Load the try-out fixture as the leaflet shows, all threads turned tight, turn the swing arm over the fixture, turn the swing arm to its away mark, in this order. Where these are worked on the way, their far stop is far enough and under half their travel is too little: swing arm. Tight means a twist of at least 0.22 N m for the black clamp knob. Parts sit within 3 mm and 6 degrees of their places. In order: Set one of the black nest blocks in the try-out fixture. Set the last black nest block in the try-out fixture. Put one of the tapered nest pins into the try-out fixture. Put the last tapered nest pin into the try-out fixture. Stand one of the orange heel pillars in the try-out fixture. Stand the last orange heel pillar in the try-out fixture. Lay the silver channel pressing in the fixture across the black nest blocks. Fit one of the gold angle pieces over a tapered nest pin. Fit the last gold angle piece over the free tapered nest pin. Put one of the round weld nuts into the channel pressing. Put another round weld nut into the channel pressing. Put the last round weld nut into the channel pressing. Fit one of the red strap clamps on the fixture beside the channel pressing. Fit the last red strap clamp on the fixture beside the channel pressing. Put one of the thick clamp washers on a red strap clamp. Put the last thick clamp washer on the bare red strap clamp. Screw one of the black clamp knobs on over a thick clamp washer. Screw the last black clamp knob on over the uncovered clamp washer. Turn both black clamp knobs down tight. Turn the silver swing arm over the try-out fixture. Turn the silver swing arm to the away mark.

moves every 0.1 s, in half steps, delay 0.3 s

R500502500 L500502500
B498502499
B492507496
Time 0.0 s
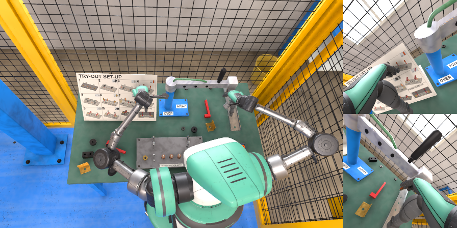C564 R601779399500600499481501598096t515488623i521606624m504606625r487607622l472604602e677725329 L490778400500600499520499402096t515512623i521394624m504394625r487393622l472396602e451780322

B485514493
B478521490
B473527487
B468531484
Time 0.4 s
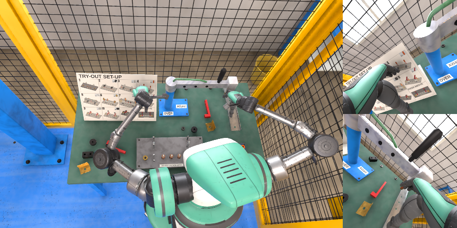C564 R601779396500600499482501598096t515488623i521606624m504606625r487607622l472604602e675725324 L489778398500600499518499402096t515512623i521394624m504394625r487393622l472396602e449780320

B465534483
B464535483
B464535482
B465533483
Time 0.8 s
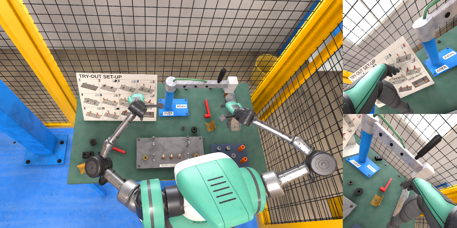C564 R596779380500600499486501599096t515488623i521606624m504606625r487607622l472604602e669725309 L484778386500600499515499401096t515512623i521394624m504394625r487393622l472396602e443780312

B468530485
B473526487
B479521490
B486514493
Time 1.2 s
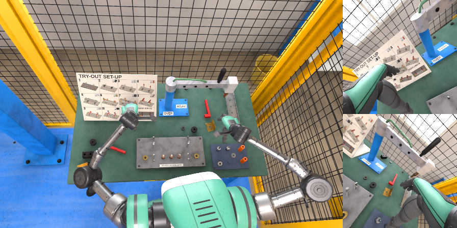C564 R588778358500600499491501600096t515488623i521606624m504606625r487607622l472604602e657725281 L477778371500600499509499400096t515512623i521394624m504394625r487393622l472396602e431780298

B493506497
hold
hold
hold
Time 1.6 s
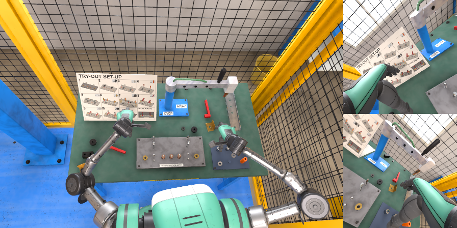C564 R584778350500600500493500600096t515488623i521606624m504606625r487607622l472604602e652725272 L474778365501600499507499400096t515512623i521394624m504394625r487393622l472396602e427780294

hold
hold
hold
hold
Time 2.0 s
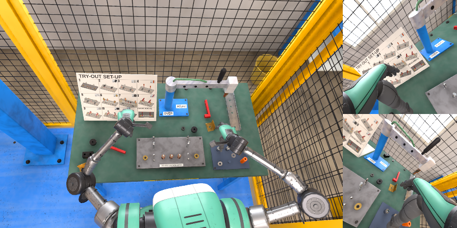C564 R585779351500600499493501600096t515488623i521606624m504606625r487607622l472604602e652725271 L475778366500600499507499400096t515512623i521394624m504394625r487393622l472396602e426780294

hold
R500496500 L500496500
R500482497e498476493 L500482497e509486502
R500468497e495456491 L500468497e511474499
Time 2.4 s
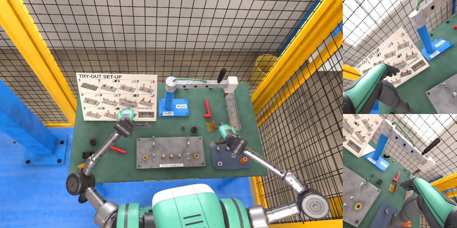C564 R585779351500600499493501600096t515488623i521606624m504606625r487607622l472604602e652725271 L475778365500600499507499400096t515512623i521394624m504394625r487393622l472396602e426780294

R500458497e492442488 L501456496503500500500e511462496
R500456497e490444490 L501454496e513462500
R498458499502500501500e495450491 L498458499e513460500
R500460500e496452492 L499462502e511458499
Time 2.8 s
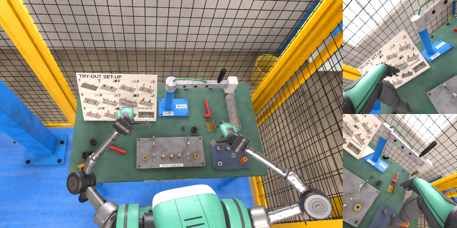C564 R585772351500600499493501600096t515488623i521606624m504606625r487607622l472604602e650717269 L475771365501600500507500400096t515512623i521394624m504394625r487393622l472396602e428775293

R500462500e494448495 L502462501e510458498
R500464500e493448497 L500462500e508458496
R500462500e493450497 L500464500e508458496
R500466500e494452498 L500466500e508460496
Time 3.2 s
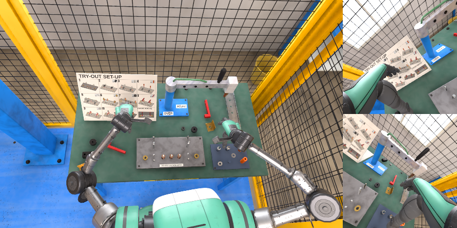C564 R585763350499600500493500600096t515488623i521606624m504606625r487607622l472604602e650709268 L475762365501600500507500400096t515512623i521394624m504394625r487393622l472396602e430769293

R500464500e494450498 L500464500e508458496
R500460500e494448498 L500460500e507454498
R500460500e494448498 L500460500e508454499
R500462500498500499500e494450498 L500462500e508458499
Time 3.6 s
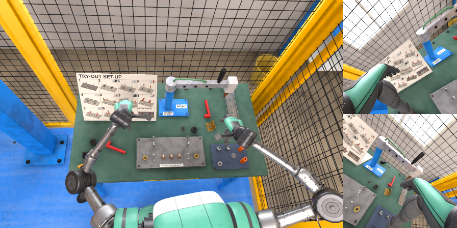C564 R585754350499600500493500600096t515488623i521606624m504606625r487607622l472604602e648698267 L475753365501600500507500400096t515512623i521394624m504394625r487393622l472396602e432760292

R500466500e496454499 L500466500e508460499
R499468502e496456499 L499468502499500502500e510462500
R499470502e498456499 L499472502e508466499
R500482500e499462502 L502482501e508474496
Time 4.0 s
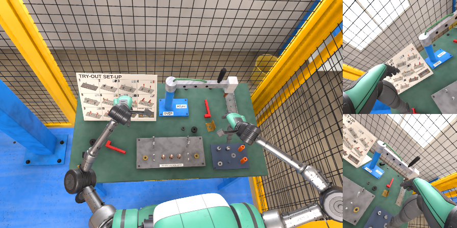C564 R585745350500600499494501600096t515488623i521606624m504606625r487607622l472604602e647687267 L475744365501600500507500400096t515512623i521394624m504394625r487393622l472396602e433751291

R500494500 Le507490498
hold
hold
hold
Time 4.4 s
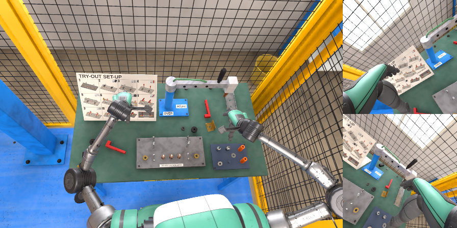C564 R585739351500600499494501600096t515488623i521606624m504606625r487607622l472604602e646678267 L475738365500600499507499400096t515512623i521394624m504394625r487393622l472396602e435744290

hold
hold
Lr500501500
Li501500500m501500500r500518501l500505503
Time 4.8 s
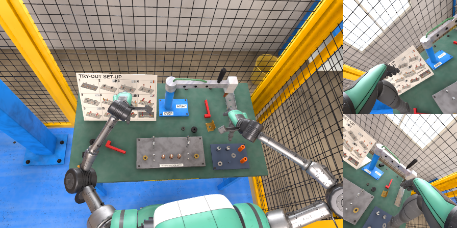C564 R585740351500600499494501600096t515488623i521606624m504606625r487607622l472604602e646678267 L475739366500600499507499400096t515512623i521394624m504394625r487393622l472396602e435745290

Li502500500r501547490l503533506
R500502500 Li502500500m502500500r502563461l507560489
Lr502544450l507557460
Lr501518457l502530455
Ll500505471
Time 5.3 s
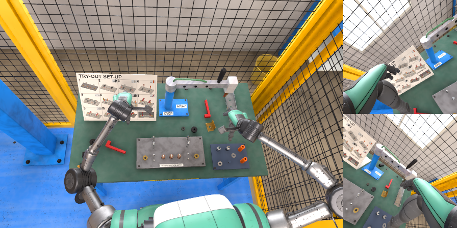C564 R585740351500600499494501600096t515488623i521606624m504606625r487607622l472604602e646678267 L475739365500600499507499400096t515512623i522395624m505394625r488415622l473406607e435745290

Lr501500493l501499489
Ll501500496
Rr500499500 Lr500500499l501500498
Ri501500500m501500500r500482501l500495503 Ll500500498
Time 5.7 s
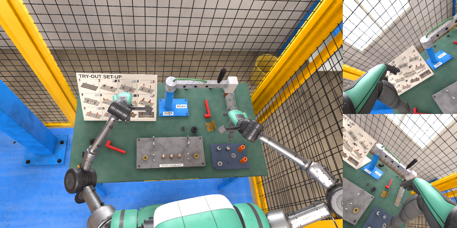C564 R585740351500600499494501600096t515488623i521606624m504606625r487607622l472604602e646678267 L475739365500600499507499400096t515512623i523394624m506394625r489460567l478461563e435745290

Ri502500500r501452490l503467506 Ll500500499
Ri502500500m502500500r502438461l507440489
Rr502456449l507443460
Rr501482461l502470455
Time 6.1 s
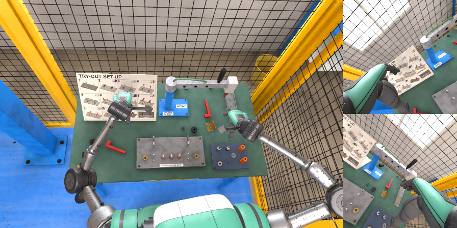C564 R585740351500600499494501600096t515488623i521606624m504606625r487602622l472603603e646678267 L475739365500600499507499400096t515512623i523394624m506394625r490460566l479461560e435745290

Rr501498481l500496471
Rl501501489
Rr500500495l501500495
R503502500
